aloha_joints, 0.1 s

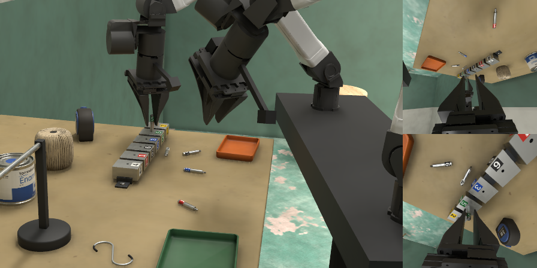R joints 18 42 72 65 100 87, 481 -147 59, 7 -16 -98, 93 36 1, 18. L joints 29 -3 121 26 74 -21, 358 97 144, 36 -52 -77, 82 57 0, 24. Camera 419 1121 461, -4 -95 -32, -100 2 4
[0.510, -0.060, 2.110, 0.457, 1.291, -0.364, 0.32, 0.318, 0.740, 1.258, 1.126, 1.745, 1.523, 0.24]

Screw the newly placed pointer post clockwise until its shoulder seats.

[0.510, -0.060, 2.110, 0.457, 1.291, -0.364, 0.32, 0.318, 0.740, 1.255, 1.064, 1.721, 1.089, 0.24]
